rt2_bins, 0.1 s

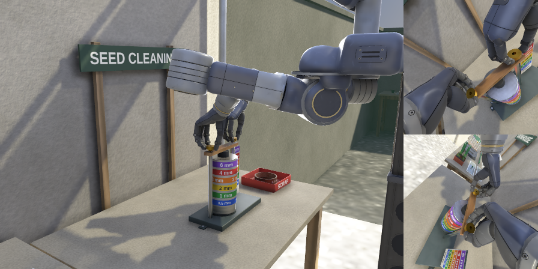R 460 -79 279, 0 0 -100, 18 98 0, 21, tips 15 29 124, 21 64 126, 4 66 125, -13 59 122, -28 62 110. L 463 68 278, 0 1 -100, -98 18 0, 20, tips 17 -30 124, 21 -64 126, 3 -66 125, -13 -58 122, -28 -60 109. Base. Camera -139 1008 561, 55 -81 -21, -83 -56 0

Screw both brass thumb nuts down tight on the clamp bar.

0 128 129 128 128 128 98 238 128 130 127 128 127 127 128 128 128 128 128 128 128 128 128 128 128 128 128 128 98 241 128 128 128 128 128 128 128 128 128 128 128 128 128 128 128 128 128 128
